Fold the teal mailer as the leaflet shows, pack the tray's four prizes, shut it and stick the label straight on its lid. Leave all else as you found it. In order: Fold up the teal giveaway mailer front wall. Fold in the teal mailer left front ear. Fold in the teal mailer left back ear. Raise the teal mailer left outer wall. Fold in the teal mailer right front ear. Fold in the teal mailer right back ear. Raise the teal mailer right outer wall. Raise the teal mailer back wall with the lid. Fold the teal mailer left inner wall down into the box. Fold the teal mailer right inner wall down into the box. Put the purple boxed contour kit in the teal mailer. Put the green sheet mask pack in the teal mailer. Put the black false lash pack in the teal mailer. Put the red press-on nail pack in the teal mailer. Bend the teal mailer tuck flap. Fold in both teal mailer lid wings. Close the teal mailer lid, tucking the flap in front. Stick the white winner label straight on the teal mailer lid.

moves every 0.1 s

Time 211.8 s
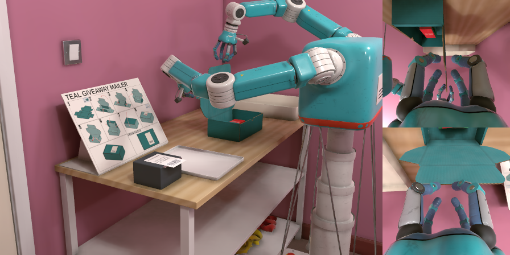C516 R536554722477596515404481477034t500476623i523500623m500524623r476500623e616500740 L507583675544557569418558504032t500523623i522500623m500477623r478500623e527563580

R501504499
R501510498
R501514498
R502515498e499503501
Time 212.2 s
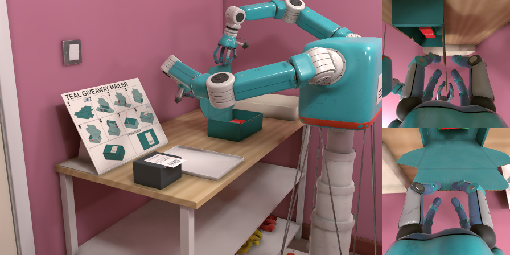C516 R536558721477596515405481477034t500476623i523500623m500524623r476500623e615501741 L507583675544557569418558504032t500523623i522500623m500477623r478500623e527563580

R502514499e499502501
R501510499
R501506499
hold
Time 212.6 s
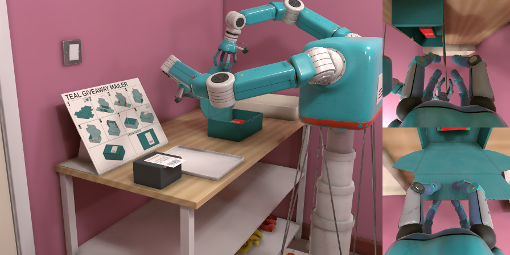C516 R536563721477596515405481477034t500476623i523500623m500524623r476500623e615502741 L507583675544557569418558504032t500523623i522500623m500477623r478500623e527563580

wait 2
Rt500509500i492500500m500492500r508500500
Rt500512500i488500500m500489500r511500500
Rt500512500i488500500m500488500r512500500
Rt500503499i496500499m500496499r504500499
